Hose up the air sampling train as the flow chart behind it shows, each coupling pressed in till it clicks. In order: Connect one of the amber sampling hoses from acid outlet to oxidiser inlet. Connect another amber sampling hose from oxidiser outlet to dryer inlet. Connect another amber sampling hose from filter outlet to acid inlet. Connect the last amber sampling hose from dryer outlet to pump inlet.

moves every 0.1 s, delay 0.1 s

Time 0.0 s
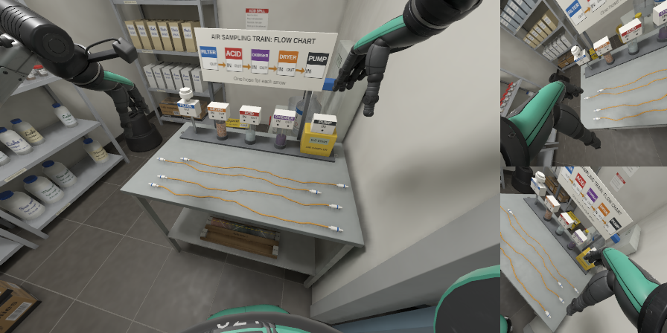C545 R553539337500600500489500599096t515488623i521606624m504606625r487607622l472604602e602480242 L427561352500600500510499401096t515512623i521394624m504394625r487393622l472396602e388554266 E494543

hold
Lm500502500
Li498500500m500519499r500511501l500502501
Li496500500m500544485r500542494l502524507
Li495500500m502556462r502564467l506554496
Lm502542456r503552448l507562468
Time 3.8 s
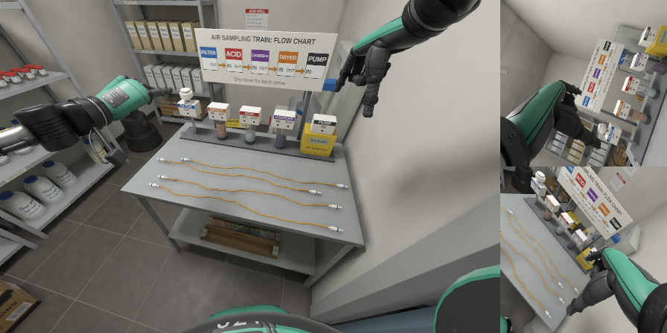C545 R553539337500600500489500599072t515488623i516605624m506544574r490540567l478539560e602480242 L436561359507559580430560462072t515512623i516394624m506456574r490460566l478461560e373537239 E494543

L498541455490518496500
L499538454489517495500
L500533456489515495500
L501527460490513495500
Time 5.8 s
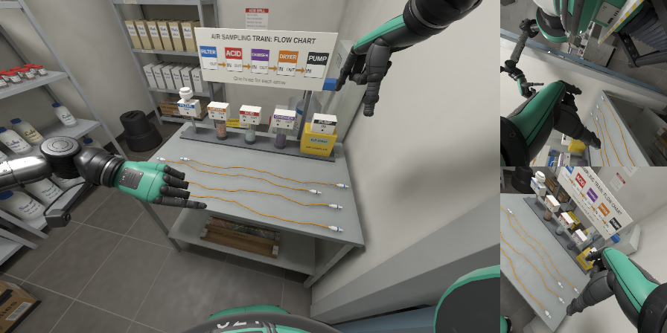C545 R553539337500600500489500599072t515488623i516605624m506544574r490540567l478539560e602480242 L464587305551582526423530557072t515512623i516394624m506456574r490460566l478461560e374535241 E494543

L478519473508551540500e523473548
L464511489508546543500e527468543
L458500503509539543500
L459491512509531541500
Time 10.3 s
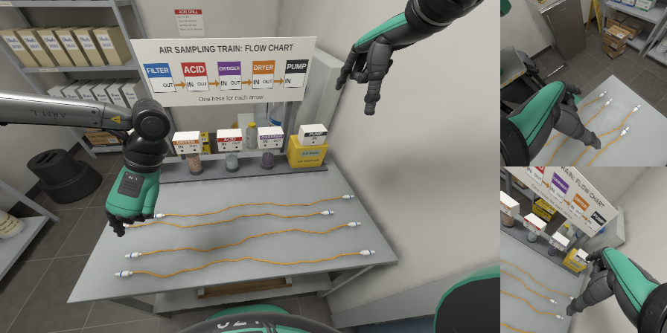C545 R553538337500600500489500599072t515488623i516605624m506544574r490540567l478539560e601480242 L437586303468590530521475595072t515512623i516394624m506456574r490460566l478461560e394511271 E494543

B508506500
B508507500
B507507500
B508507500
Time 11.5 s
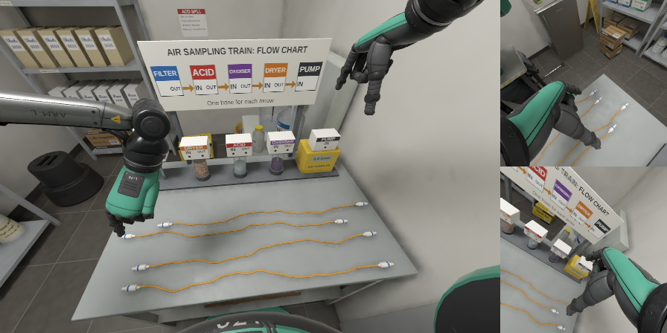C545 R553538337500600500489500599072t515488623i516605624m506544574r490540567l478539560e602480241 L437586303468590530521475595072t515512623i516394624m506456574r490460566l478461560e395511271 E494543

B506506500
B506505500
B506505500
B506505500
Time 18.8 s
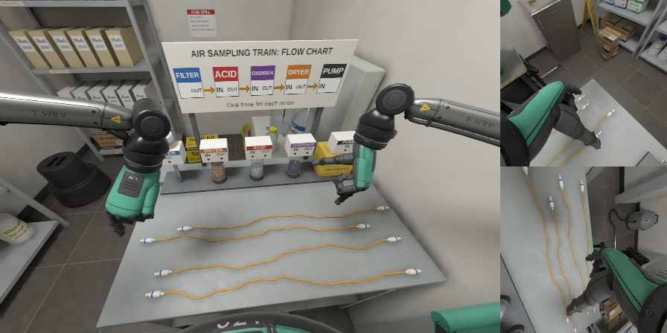C545 R550588321446580525550555433072t515488623i516605624m506544574r490540567l478539560e621536267 L437586303468590530521475595072t515512623i516394624m506456574r490460566l478461560e395510271 E494543

R507503493497516475500e483481525 Le500501500
R511499495500515476500e484482520
R513496498502514477500e486480516
R513494499504512479500e487481513
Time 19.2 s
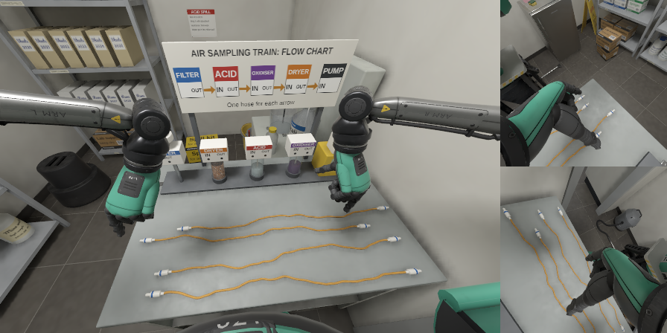C545 R554591318484594529548533419072t515488623i516605624m506544574r490540567l478539560e614528278 L437586303468590530521475595072t515512623i516394624m506456574r490460566l478461560e395510271 E494543

R513493499504510482500e488482510
R512493499504509485500e491487507
R510493500504507488500e493490505
R507495500503505492500e495492503
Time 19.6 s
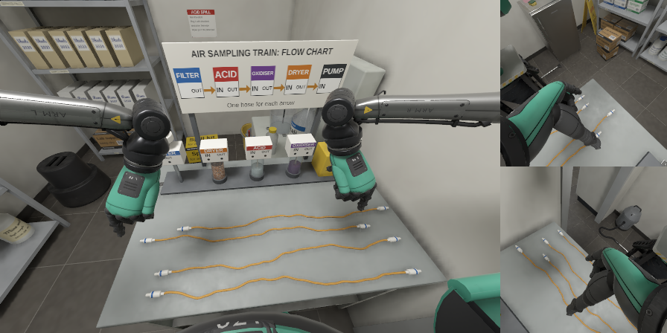C545 R562588318518592535542525413072t515488623i516605624m506544574r490540567l478539560e609520283 L437586303468590530521475595072t515512623i516394624m506456574r490460566l478461560e395510271 E494543

R504497500502503495500e498494501
hold
hold
hold
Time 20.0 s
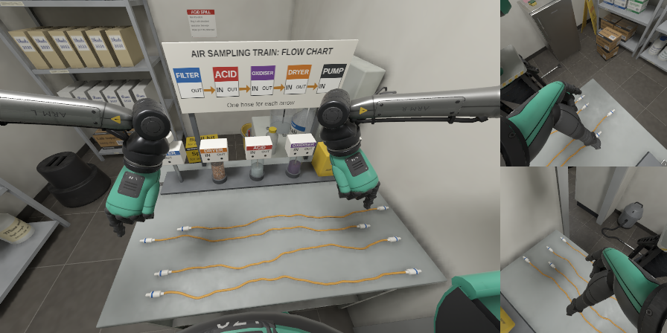C545 R564587318525590536540525412072t515488623i516605624m506544574r490540567l478539560e608519283 L437586303468590530521475595072t515512623i516394624m506456574r490460566l478461560e395510271 E494543

hold
hold
hold
R499499500
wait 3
E505505
E517517
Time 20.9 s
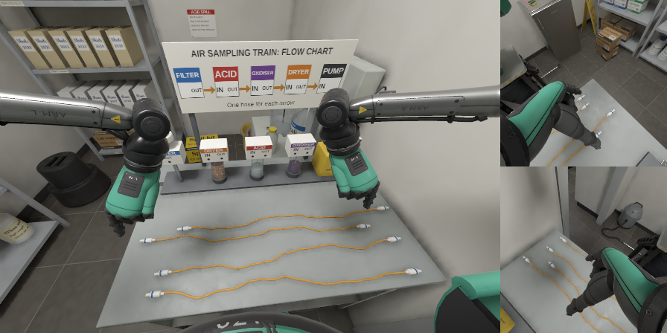C545 R563586318525590536540525412072t515488623i516605624m506544574r490540567l478539560e608519283 L437586303468590530521475595072t515512623i516394624m506456574r490460566l478461560e395510271 E494543

E527527
E525525
hold
hold
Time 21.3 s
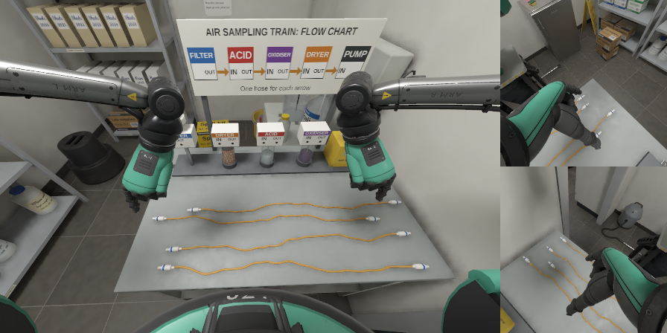C550 R571585313527590534532525409072t515488623i516605624m506544574r490540567l478539560e612517275 L443585309471590533529475593072t515512623i516394624m506456574r490460566l478461560e399509281 E499547

hold
hold
hold
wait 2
B500495500
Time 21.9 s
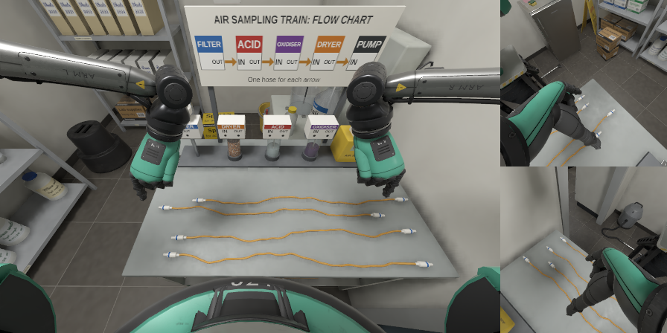C551 R573584311528590533530525408072t515488623i516605624m506544574r490540567l478539560e613516272 L445584311472590534531475592072t515512623i516394624m506456574r490460566l478461560e400508283 E500549

B499485500
B498476499
B498475499
B498482499
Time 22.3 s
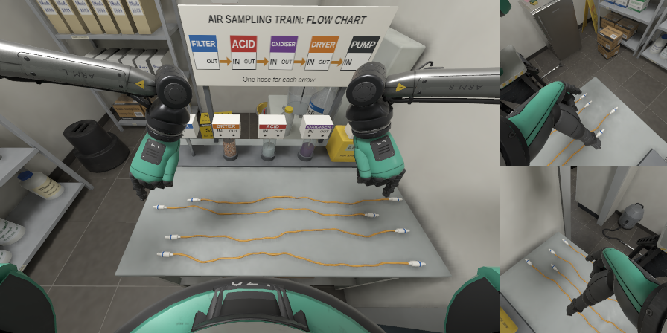C551 R573584311529590533530524408072t515488623i516605624m506544574r490540567l478539560e612516273 L445584311472590534531475592072t515512623i516394624m506456574r490460566l478461560e399508283 E500549

hold
hold
hold
hold
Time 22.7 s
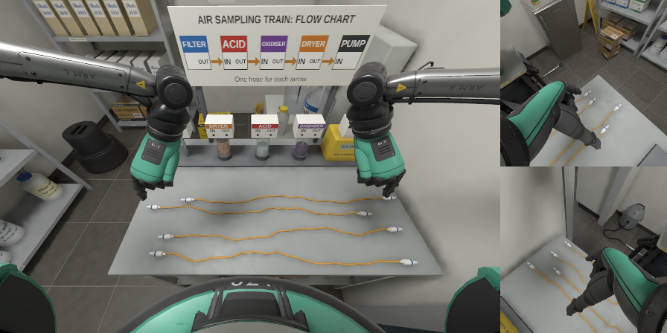C551 R573584312528590533530525408072t515488623i516605624m506544574r490540567l478539560e613516272 L445584311472590534531475592072t515512623i516394624m506456574r490460566l478461560e400508284 E500549

hold
hold
hold
hold
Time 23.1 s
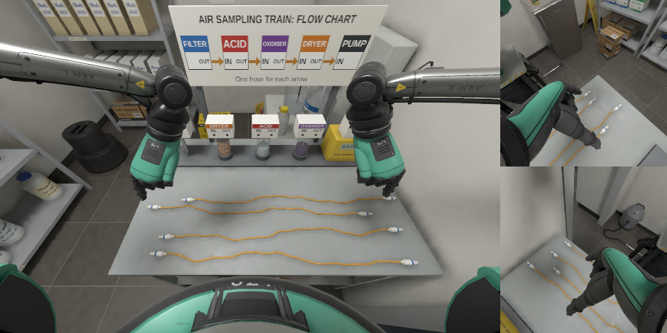C551 R572584311528590533530525408072t515488623i516605624m506544574r490540567l478539560e612516272 L445584311472590534531475592072t515512623i516394624m506456574r490460566l478461560e399508283 E500549

hold
hold
R501502500e502508500 L501502500e498507501
R502509500e505527501 L502508500e493525503
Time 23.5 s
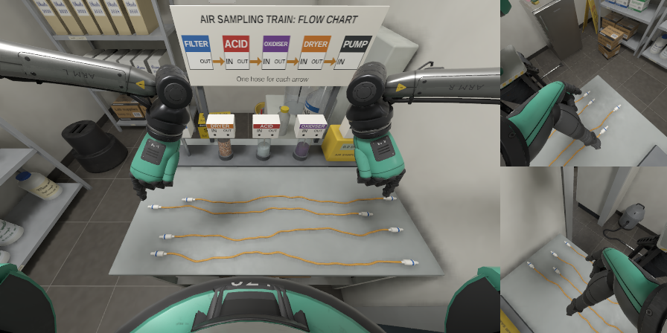C551 R573584312528590533530525408072t515488623i516605624m506544574r490540567l478539560e614517272 L445584311472590534531475592072t515512623i516394624m506456574r490460566l478461560e400509284 E500549

R501518500e507545502 L501517500e490544505
R500524500499500500500e506553503 L499524501e490554506
R499525501e505548503 L499525501e491555506
R500523501e503536502 L499523500e492552505
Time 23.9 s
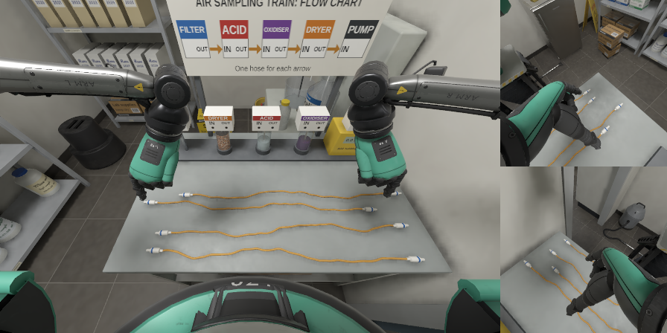C552 R573585309528590532530524408072t515488623i516605624m506544574r490540567l478539560e615524271 L445584309472590533531476592072t515512623i516394624m506456574r490460566l478461560e396516283 E500549

R500517500e502524502 L500518499e494548504
R500509498501500500500e502512501 L500509499e496536502
Le498518501
R500499499 L500499500
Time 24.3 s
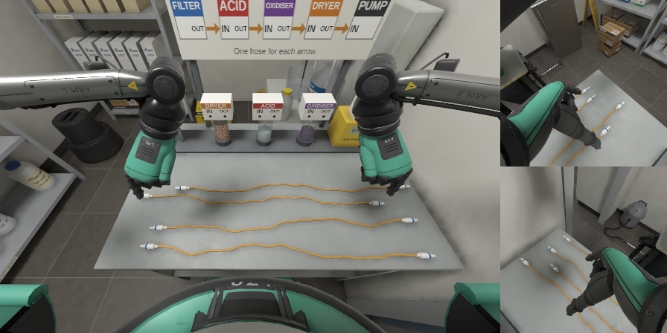C554 R573583307528590533530524408072t515488623i516605624m506544574r490540567l478539560e616528269 L445583306472590533531475592072t515512623i516394624m506456574r490460566l478461560e394528282 E500549

R500499500
hold
hold
R511507504t500505501i499495501e503496495 L500507504t500495501i500505501e501499501
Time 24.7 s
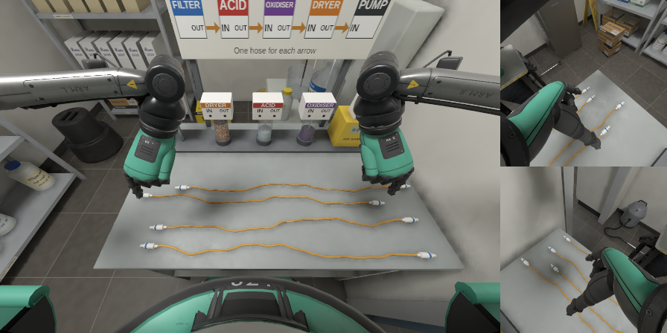C554 R573583307528590533530525408072t515488623i516605624m506544574r490540567l478539560e617528269 L445582306472590534531475592072t515512623i516394624m506456574r490460566l478461560e394529282 E500549

R522513508t500511501i499489501e506493490 L500513508t500489501i500511501e504495503
R527515510500501500500t500511501i500489501e507494489 L501515510500499500500t500489501i500511501e507491505
R527515510499502499500t500511500i500488497e505500492 L501515510499499500500t500489500i499513496e508493506
R526515510498502499500t500510495i500487488e504504494 L501515510498498500500t500490495i499514488e509494507
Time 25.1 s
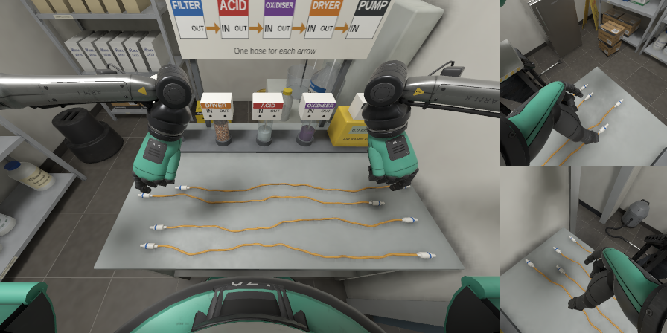C554 R583589311529590532529524407053t515500624i515592625m506544574r490540567l478539560e619526265 L445589310471590533530476592053t515500624i515408625m506456574r490460566l478461560e396526284 E500549

R525515510497503499500t500512488i501486483 L500514510498497501500t500488487i501514483e509493507
R526515510498503499500t500512483i501489486 L500514510498497501500t500488483i501510486e511492508
R526515510498503499500t501509486i501495493 L501515510497496500500t501491486i501502493e511495508
R526515510497504499500t500506493i500497498 L501515511497496500500t500495493i500503498e511498508
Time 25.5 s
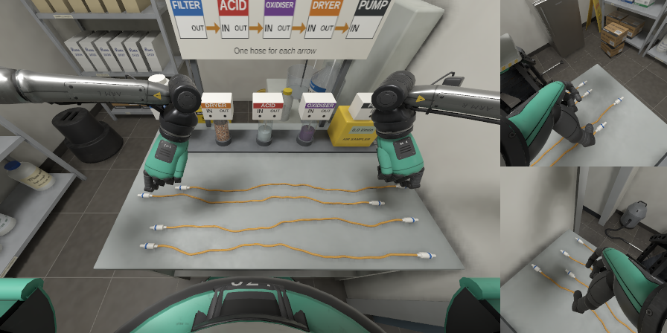C554 R593594315531591528526521406032t516514611i516577608m506544574r490540567l478539560e620528264 L445594314469591529526479594032t516486611i516423608m506456574r490460566l478461560e400524287 E500549

R526515510497504499500i500497500 L501515510497497501500t500496498i500503500e510504508
R525515510498503499500t500503500i500499500 L500515510498497501500i500501500
R525516510498503499500t500504499i500497499m500500499r500500499l501500499 L500516510498496501500t500494499i500503499m500500499r500499499l501500499
R525515510497504499500t501502499i500499500m501500500l501500500 L500515511497496501500t500498500i500501500m501500500r500499500l501500500
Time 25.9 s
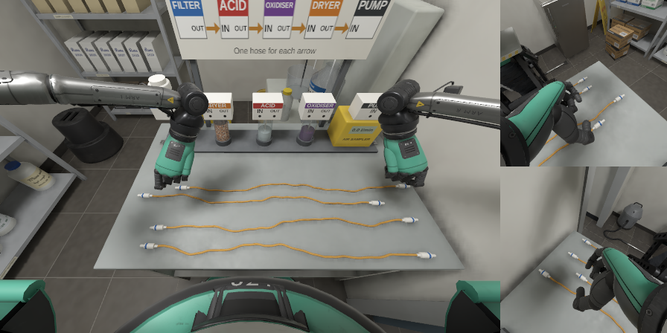C554 R604601319533592522521516403026t516519607i516574608m506544574r490540567l478539560e619530265 L445601318466591523521484596026t516481607i516425607m506456574r490460566l478461560e404525290 E500549

R525516510497504499500t500502499i500497499 L500516510497496501500t500498499i500504499m500500499l500500499
R524516510497504499500t501504499i501494499m500500497r500500497l500500498 L501516510497496500500t501495499i501507499m500500497r500500497l500500497
R524517510497505498500t500500501i500501500m499500500r500499500l500500501 L501517510497496500500t500501500i500501500m499500500r500501500l500501500
R523518510497505498500t500499501r500500501l500500501 L500518510497495501500t501502501i500497501m500500501r500500501l500500501
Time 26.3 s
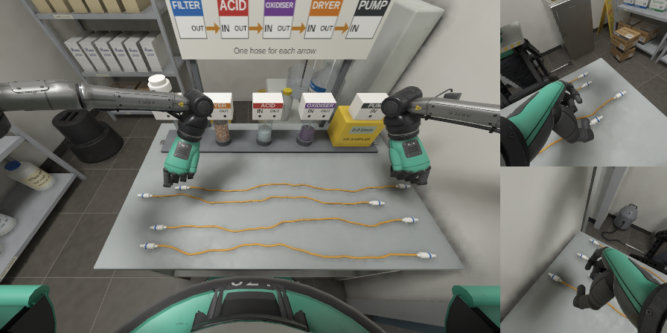C554 R616610324537592514513510401019t517523606i517569607m506544572r490540565l479539558e616533270 L446609323464592515514489598018t516476606i517431606m506456572r490460564l479461558e410531294 E500549

R522519509497505499500m500500502l500500501 L500520509497495502500t500503501r500500502
R521521508496505499500 L501521509496494501500
R518523508496506498500 L501522508496494501500
R512523506496506498500 L500523506496494501500
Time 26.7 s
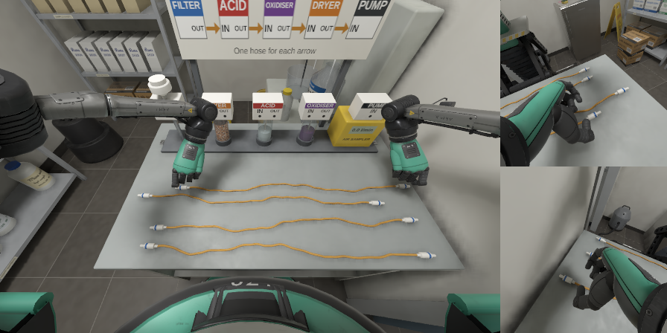C554 R625617327539592507506505400023t516521607i517574607m506544574r490540566l479539560e613536275 L446617326461592507506495600023t516479607i517426607m506456574r490460566l478461560e415536297 E500549

R508522504496506498500 L500522504496494501500
R504514502 L500514502497496501500
R501504500499501500500
R500499499500500500500
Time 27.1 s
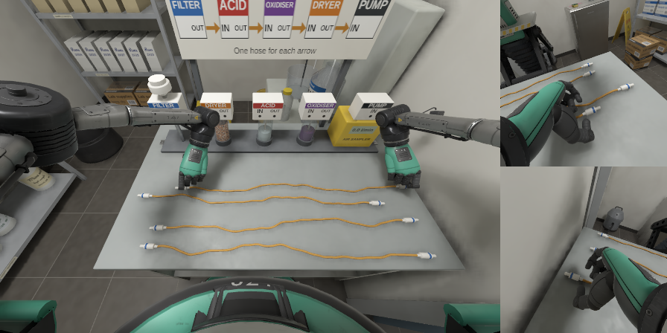C554 R628625328541591499499500400023t516521607i517574607m506544574r490540566l478539560e605543282 L446624327459591499499501600023t516479607i517426607m506456574r490460566l478461560e421543298 E500549

hold
hold
hold
hold
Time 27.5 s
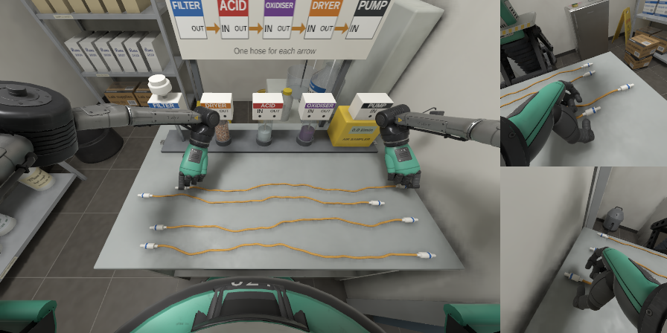C554 R628625328541591500499500400023t516521607i517574607m506544574r490540566l478539560e605543282 L446624327459591500500500600023t516479607i517426607m506456574r490460566l478461560e421543299 E500549

R501499500 L501499501
hold
L500500500
hold
R500500500
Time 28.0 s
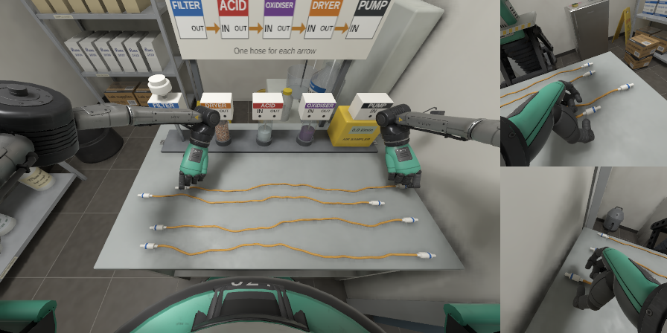C554 R628625328541591500499500400023t516521607i517574607m506544574r490540566l478539560e605543282 L446624328459591500500500600023t516479607i517426607m506456574r490460566l478461560e421543299 E500549

R503505498t501505500i501495501 L498505497t501495500i500505500
R509513494500499500500 L494514492
R510520492500498500500 L492521491i500505500
R508522494500498500500i500497500 L494523494t500498500i500503500
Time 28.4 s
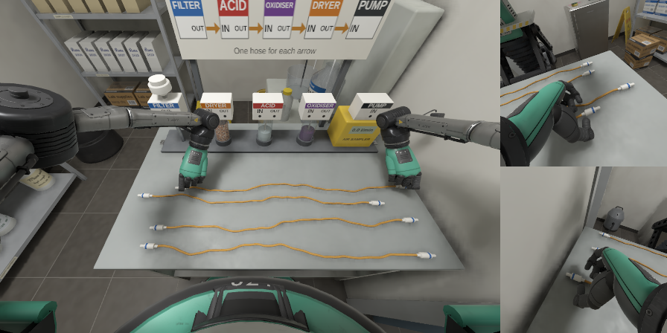C554 R630627327541591500500500400018t517524607i517570608m506544574r490540566l478539560e605544281 L445627326459591500500500600018t517476607i517430607m506456574r490460566l478461560e420544298 E500549

R504520497t500501500 L497520497t500499500
R501516499t500499499i500499499 L499516498i500500501
R500511499t500501499i501496499m500500499r500500499 L500511499t500499499i501504499r500500499l501500499
R500506500t500501500i500499500m500499500 L500507500t500499500i500501501r499500500l501500500
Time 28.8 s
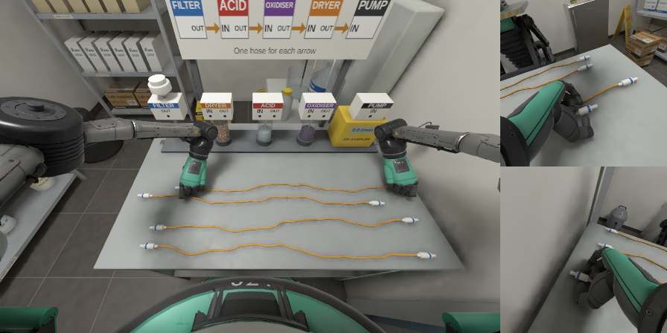C554 R632636325541591500502500400015t517526606i517567608m506544574r490540566l478539560e603549282 L443636324459591499499500600015t517474607i518433607m506456574r490460566l478461560e421549298 E500549

R500503500t500502499i500498499m500500499 L499507500t500498499i500502500r500500499
Rt499501501i499502501m500500501 Lt500495498i500504500m500500497r500500497l500500498
R500503501 L499506502t500501500i499499502m500500501r500500501l500500501
Lt500502501i498498504m500500501r500500501l500500501
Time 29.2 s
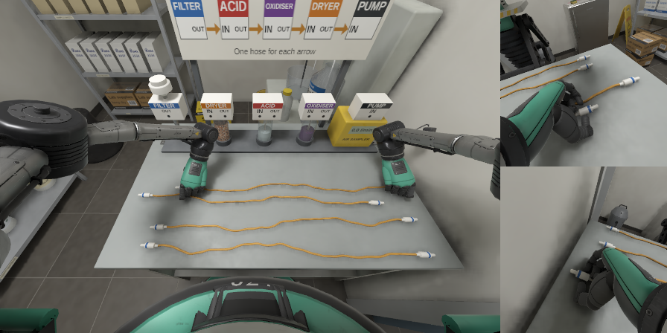C554 R632637326541591501502500400012t518527606i518566607m506543573r490540566l478539559e603550283 L443636324459591499500501600010t517471605i518435605m506456573r490460564l479461558e422549298 E500549

Ri499502501 Li498497504l500500501
Rt499499501m500500501 Li498497505
Ri500503501 Li498497505
Li498497505
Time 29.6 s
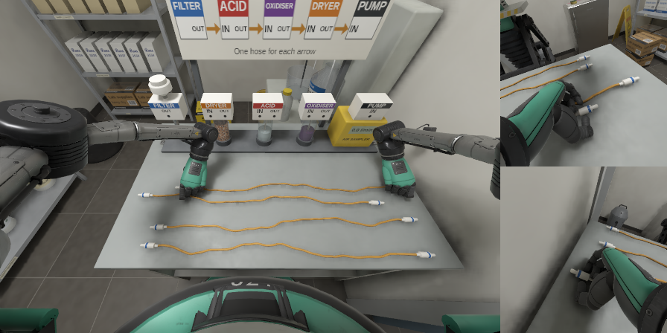C554 R632637326541591501502500400012t518528606i517566607m506543574r490540566l478539559e603550283 L443636324459591499500501600013t517473606i518434605m506456574r490460566l478461560e422549298 E500549

Ri499503501 Li498497505
Li498497505
Rt498498502
Rm500501501 Li498496505
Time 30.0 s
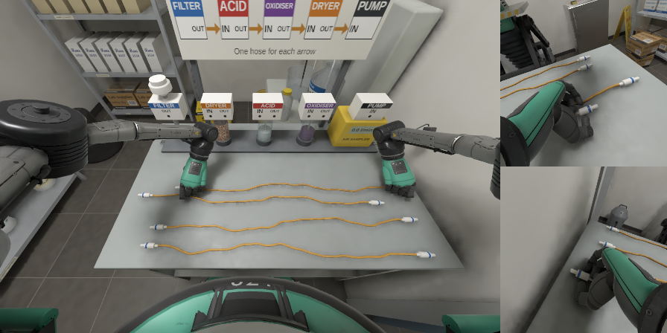C554 R632637326541591501502500400013t518528606i517567607m506543574r490540566l478539559e603550283 L443636324459591499500501600013t517473606i518434607m506456574r490460566l478461559e422549298 E500549

hold
hold
hold
R500503500t499500501i500500501 L499506503t500498500i499499504
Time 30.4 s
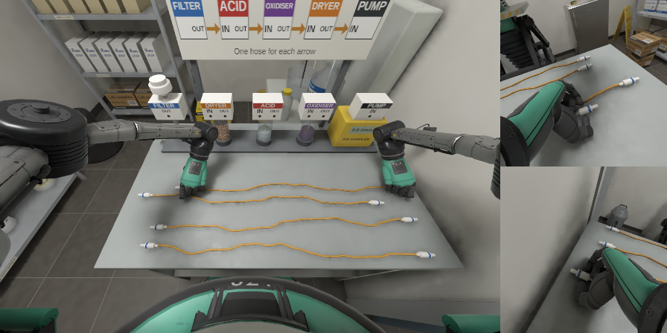C554 R632637326541591501502500400013t518528606i517568608m506544575r490540566l478539559e603550283 L443636325459591499500501600013t517473606i517434607m506456574r490460566l478461559e422549298 E500549

R500502500t500504500i501493500 L499504505t500495500i500504501
Ri501490500 Li500501500
Ri501495500m500499500 Lt500496500i500501499
Ri500495500
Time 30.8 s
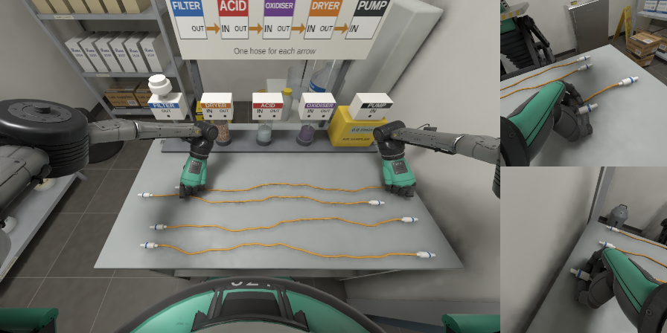C554 R632637326541591501502500400007t518530606i518561608m506544575r490540566l478539559e603550283 L443636325459591499500501600010t517469607i517433608m506456574r490460566l478461559e422549298 E500549

Ri500502500 Li499500500
Rt499502500 Lt500503499
Rt500502499i501496499m500500499 Lt501498498i501506499m500500499r500500499l500500499
Rt500510495i502487494m500500497r500500498l500500498 Lt500501500i500499501m500501500r500500501l501500500
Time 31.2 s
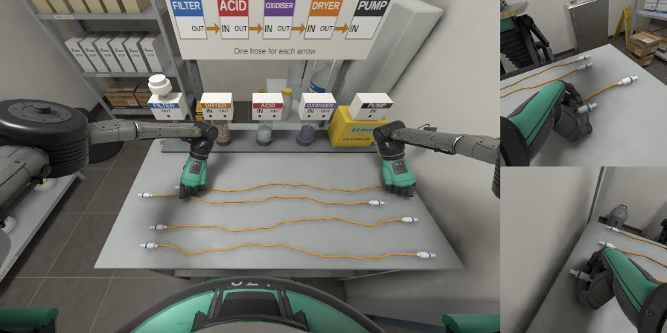C554 R632637326541591501502500400005t518532606i518561607m506543574r490540566l478539559e603550283 L443636325459591499500501600010t517469606i517432607m506456574r490460566l478461559e422549298 E500549

Rt502517490i504481489r500500497l501500497 Lt500497501m500501500r500500501
Rt501516491i503485490m500500497 Lt500498501m500500501r500500501
Rt501516493i503486493m500500497r500500497l501501497
Rt501514494i503487494m500500497r500500497
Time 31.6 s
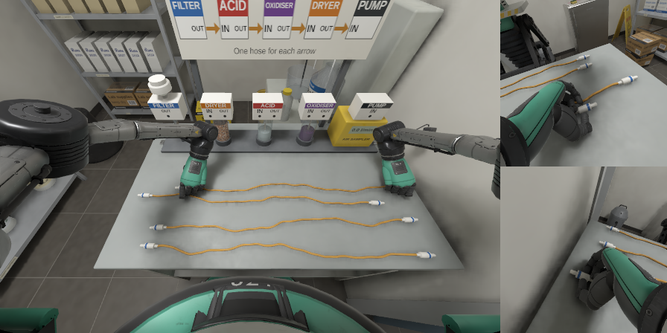C554 R632637326541591501502500400001t518534605i519557606m507543570r490540563l479539556e603550282 L443636325459591499499501600007t518466606i518431606m506457575r490460566l479461559e422549298 E500549

Rt501512494i502488494m500500497l500500498 Lt500499500i499499502
Rt501511494i502489494m500500497r500500497l500500498
Rt501509495i502490495m500500497l500500498
Rt500508496i501491495m500500497r500501497l500501498
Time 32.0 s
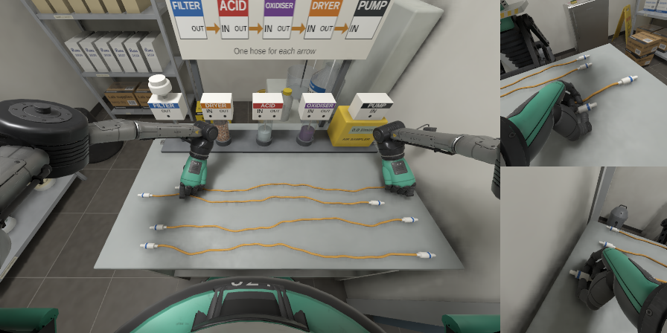C554 R632637326541591501502500400002t518534605i518557607m507543567r490540560l479540554e603550282 L443636325459591499499501600007t518466606i518432606m506456575r490460566l479461559e422549298 E500549

Rt500507496i501492496m500500497l500501498
Rt500507497m500501498 Lt500501500
Rt500506497i501492497m500501498r500501499l500501499 Lt501495496i501507498m500500498r500500498l500500499
Rm500501499l500501499 Lt502486491i502515494m500500497r500500497l500500497
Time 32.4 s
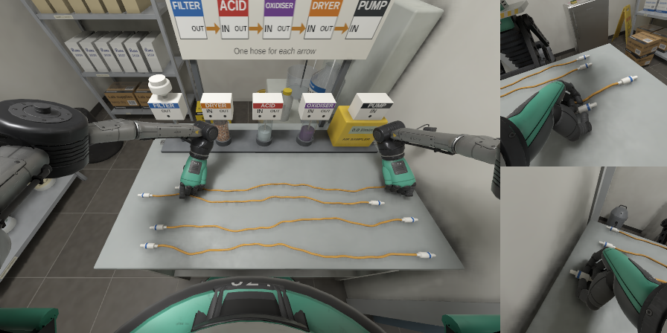C554 R632637326541591501502500400002t518534606i518558607m507544564r490541557l478541552e603550283 L443636325459591499500501600007t518466606i518432606m506456575r490460566l479461559e422549298 E500549

Rm500501499r500501499 Lt503481487i504520490m500500497r500500497
Rr499501499 Lt499506502i499498503m500500501r500500501l500500501
Lt500497498i499506499m500501500r500499500l500500501
Lt501488494i497514495m500500497r500499498l500499499
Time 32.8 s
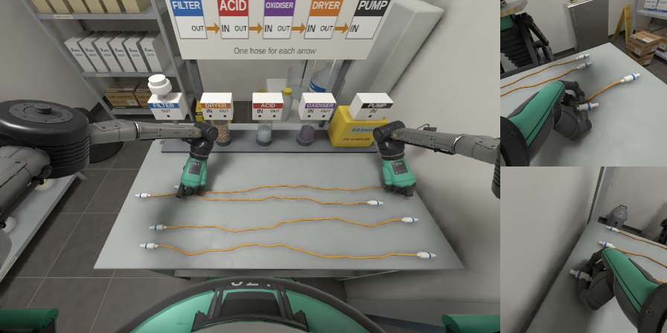C554 R632637325541591500502500400003t518534606i518558607m507545563r490542556l478542551e603550282 L443636325459591499499500600001t518463604i522436605m506457573r490460565l479461558e422549298 E500549

Rt500505497r500501500 Lt502482490i501518491m500500497r500500497
Ri501493497 Lt502481488i502518491m500500497r500500497l501499498
Lt502480487i502519490m500500497r500500497l501499498
Ll500499498
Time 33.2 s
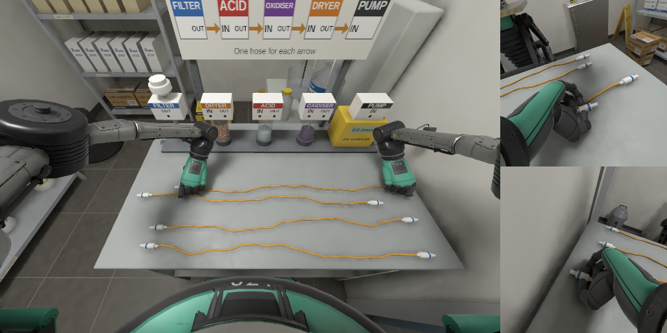C554 R632637326541591501502500400003t518534606i518558607m507545563r490543556l478542551e603550283 L443636325459591500500500600001t518463605i521438605m506457569r490459562l479460556e422549298 E500549

Lm500500497r500500497l500500498
Li502518490m500500497l500500498
Lt503481488i502518491m500500497r500499497l500500498
hold
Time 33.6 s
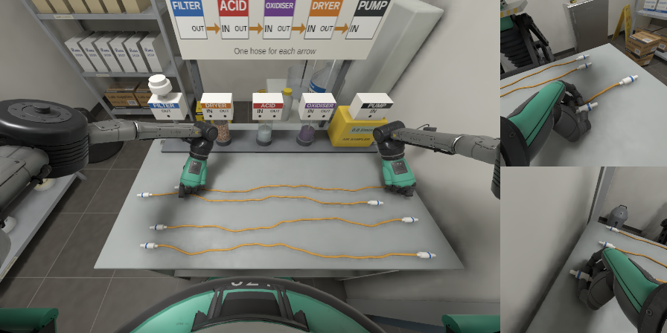C554 R632637326541591501502500400003t518534606i518558607m507545563r490543556l478542551e603550283 L443636325459591500500500600001t518463606i519438606m506457565r490459559l479459553e422549298 E500549

Li503517492m500499498l500499498
R500500501 L501502501t502482488i503516492r499499499
R500497501 L501498501t502483489i503515493m500499499
R500491500t501508496i502490495 L500493500t502484490m500499499r499499499
